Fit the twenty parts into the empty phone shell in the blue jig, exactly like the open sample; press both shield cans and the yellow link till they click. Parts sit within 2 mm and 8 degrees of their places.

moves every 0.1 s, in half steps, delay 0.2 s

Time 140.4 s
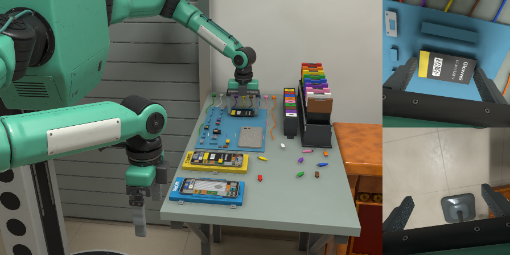C525 R477629433500600500519500598110e404560375 L546659639499600500599501483093e477560682

hold
L498498500500500500497
hold
L498498500500500500497
hold
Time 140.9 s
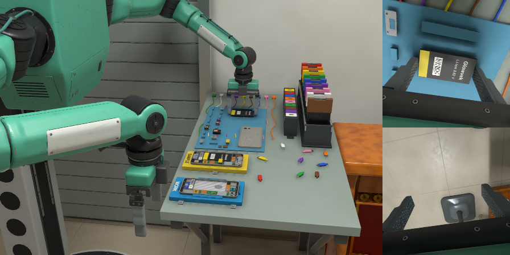C525 R477629433500600500519500598110e404560375 L546659639499600500599501483090e477560682

L498498500500500498497
hold
L498498500500500500500
hold
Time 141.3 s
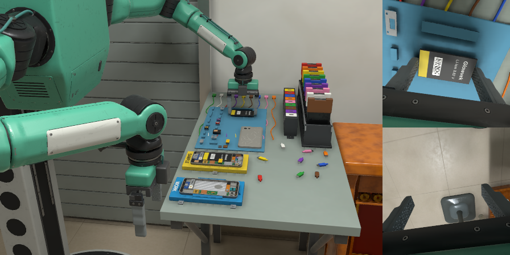C525 R477629433500600500519500598110e404560375 L546659639500600500599500483087e477560682

hold
L498486500
L498474496
L494464480
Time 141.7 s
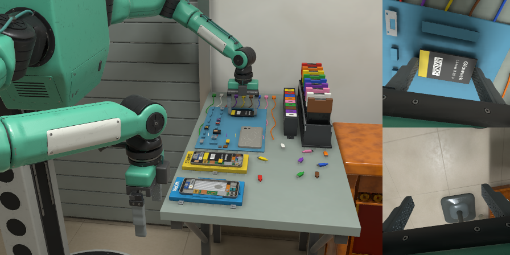C525 R477629433500600500519500598110e404560375 L546659639499600500599501483087e477560682

L486462458
L477468430
L471476404e530498480
L467484388e546500468
